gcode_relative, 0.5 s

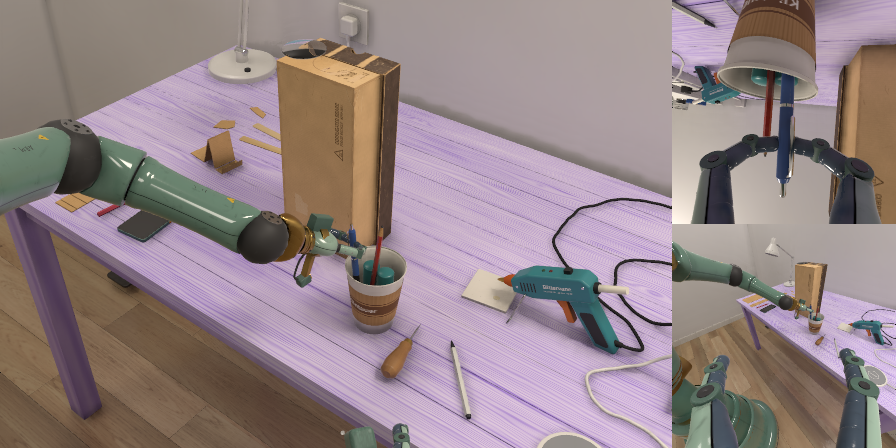R 366 -55 394, -10 94 -34, 99 10 -1, 83, tips 0 -50 96, 0 49 97. L 461 451 152, 77 42 -47, -51 85 -7, 6, tips 0 9 84, 0 -8 84. Camera 333 -349 810, 10 79 -61, 99 -12 0

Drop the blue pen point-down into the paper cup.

T2 G91 G1 X2.7 Y0.1 Z-25.6 A0.0 B0.0 C0.0 S3.0
T2 M100 (thumb) 0.0 1.3 1.3
T2 M100 (index) 0.0 -3.2 2.3
